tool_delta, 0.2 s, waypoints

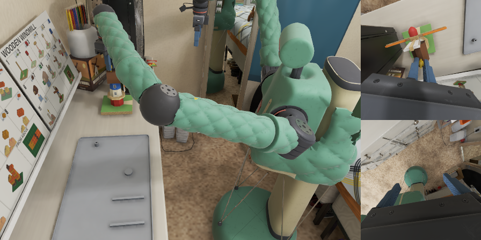R 106 476 1272, 0 100 0, 15 0 99, 110. L -276 526 1039, 0 100 -1, -37 -1 -93, 13. Base. Camera 1714, 3 61 79, 100 -5 0

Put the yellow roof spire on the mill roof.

R500500500500500500500 L500500507500500500494 B500500500
